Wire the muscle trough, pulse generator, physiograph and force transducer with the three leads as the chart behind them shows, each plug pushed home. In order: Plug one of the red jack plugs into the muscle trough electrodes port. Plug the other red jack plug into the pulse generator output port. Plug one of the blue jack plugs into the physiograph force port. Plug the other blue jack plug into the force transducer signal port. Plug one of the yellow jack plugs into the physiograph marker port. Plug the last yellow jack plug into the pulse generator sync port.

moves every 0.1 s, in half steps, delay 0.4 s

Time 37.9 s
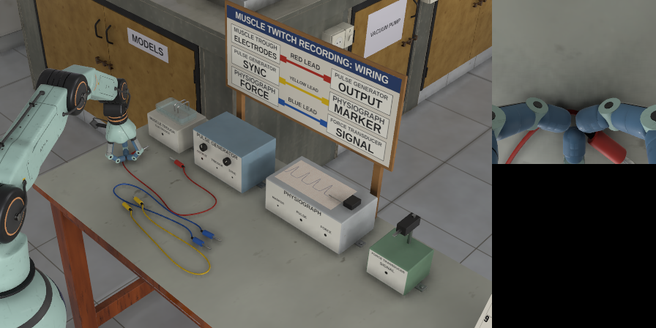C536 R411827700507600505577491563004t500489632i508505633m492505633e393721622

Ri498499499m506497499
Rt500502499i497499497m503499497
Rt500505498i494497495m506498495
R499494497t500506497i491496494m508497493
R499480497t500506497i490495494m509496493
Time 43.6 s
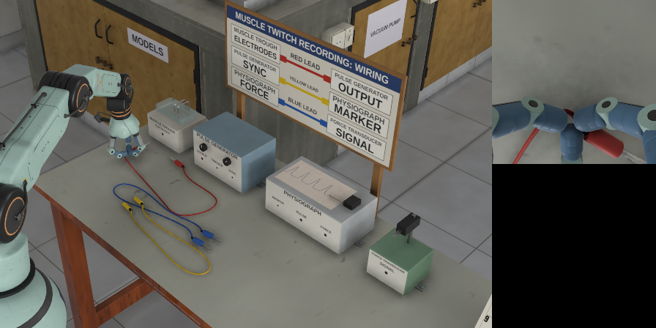C536 R413821702507600505581492558005t500486631i509503633m492502632e393719621

hold
hold
R494504506507490500500
R487510513518480502500t500501500i493498496m506499497
R483516520526470505500m507499497
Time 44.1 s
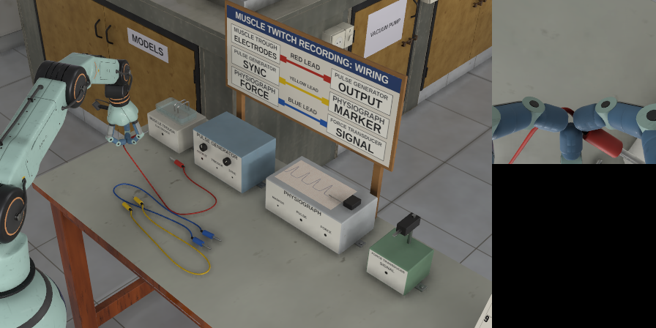C536 R413813702507600505581492558004t500486631i509503633m493502632e393715621

R485520524529468507500
R501528524523474505500t500501500i493498496
R515532524514484504500m507499496
R521532523
R520524517503498502500i492498495
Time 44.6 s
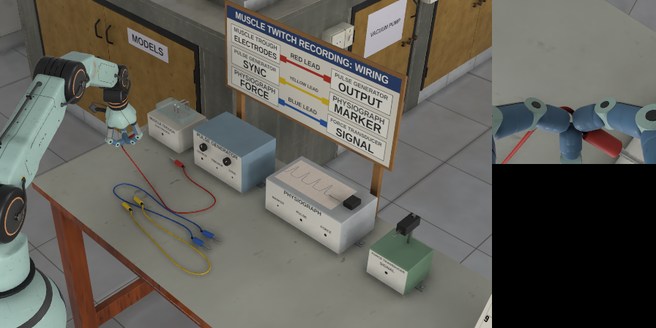C536 R410816705502598520570484570003t500488631i508503633m493501633e394710619

R512514508m508499496
hold
hold
Ri493498496m507499497
R503498499i493499497m506500497
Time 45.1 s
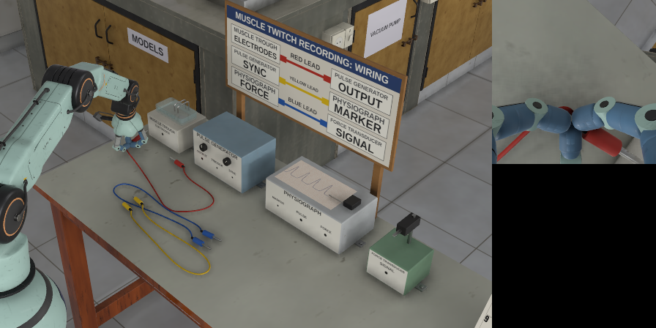C536 R413823711497596529563480575003t500488631i508502633m493501633e398719620

R517496492
R532494483i492499496m507499497
R537494479500498500500t500501499i492498495m508499496
R535494482
R527500491t500502499
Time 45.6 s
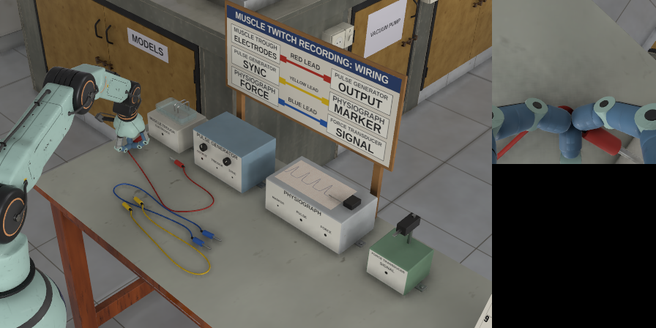C536 R414823711497596529563480575002t500488631i509502634m493501633e399718620

R519506500i491498495
R514508504
R514506504
R512506503
R511504505
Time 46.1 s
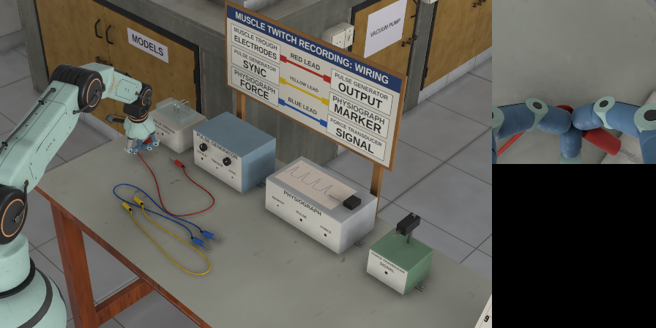C536 R423822707496596529563480575002t500489631i509502634m493501634e403717618

R508498505
R505490503
R503478507500504500500m508499495
R505472510500506500500
R512480515500506500500
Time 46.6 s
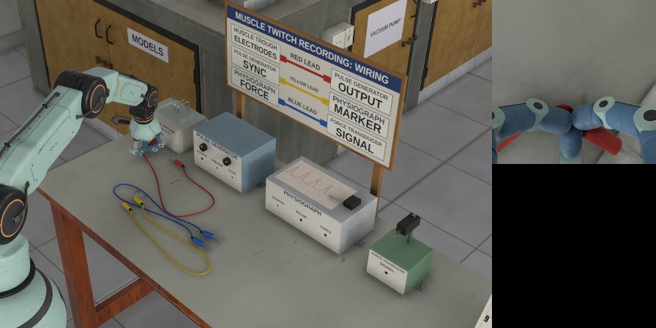C536 R426824708496596529563480575002t500489631i508502634m493500634e404721618

R516490520501506498500
R519498522501508498500
R519500519500508500500
R522498521500508500500
R522498521503506499500
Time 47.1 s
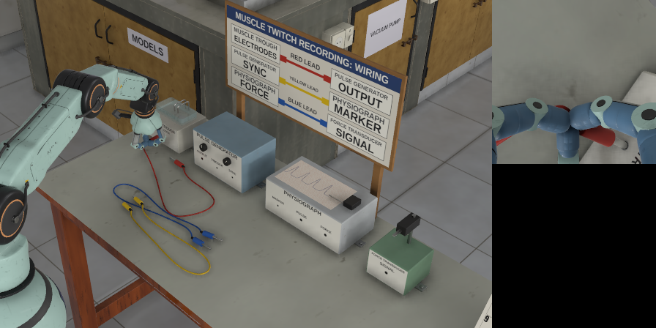C536 R427819711497596529565480573002t500488631i508499633m493498633e404721619

R516500515503504499500
hold
R502500501
R495500492
R490500489
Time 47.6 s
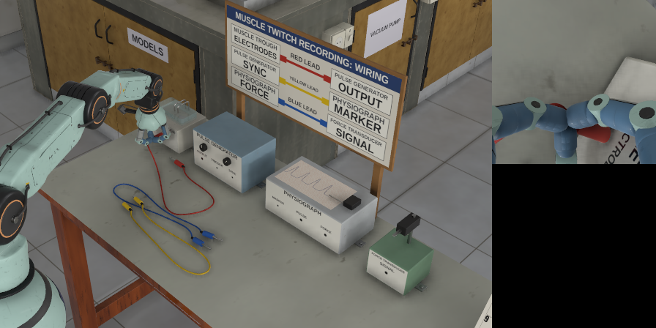C536 R431819714499596529570480569005t500487632i508497633m492497633e405729619

R489500488
hold
Rm509497494
Ri491497494
hold
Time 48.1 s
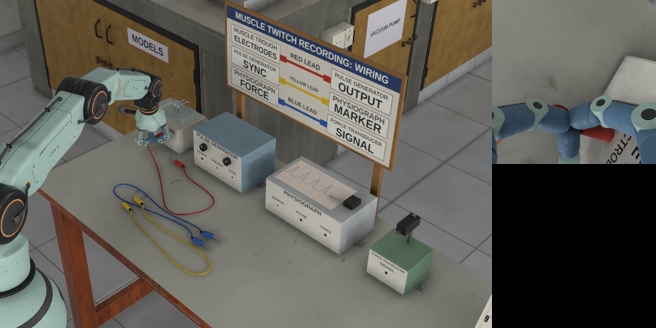C536 R430819713500596530570479568002t500489631i508501634m492501634e404723619

hold
Rt500498501i495499496m505499496
Rt500494502i503503497m497503497
Rt500492502i508506498m492506498
R497500498t500492501i508506498m491506498
Rt500494501i507505500m492505500
Rt500496501i503502500m496503500
Rt500497501m499501500
